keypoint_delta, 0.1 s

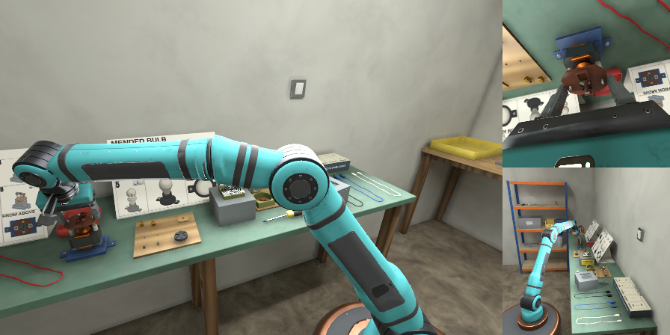R -486 403 562, -17 90 40, -92 0 -39, 73. Camera 521, 1 39 92, 100 -2 0

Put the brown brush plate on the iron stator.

R501506501488500495507499503
